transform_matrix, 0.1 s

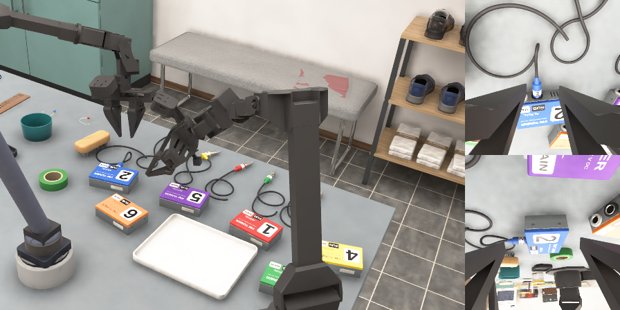R 315 -21 72, -20 66 -73, -96 -28 1, 66. L 372 99 81, -24 -21 -95, 17 -97 17, 29. Camera -539 -584 748, 77 34 -53, 45 -89 9
right matrix: 0.196 -0.959 -0.203 0.315 -0.698 -0.282 0.658 -0.021 -0.688 0.013 -0.725 0.072; gripper: 0.066
left matrix: 0.957 0.167 -0.237 0.372 0.118 -0.971 -0.207 0.099 -0.265 0.170 -0.949 0.081; gripper: 0.029

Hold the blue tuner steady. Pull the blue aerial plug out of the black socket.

right matrix: 0.194 -0.960 -0.202 0.315 -0.698 -0.280 0.659 -0.021 -0.689 0.013 -0.724 0.072
left matrix: 0.956 0.169 -0.239 0.371 0.120 -0.971 -0.207 0.099 -0.267 0.169 -0.949 0.079
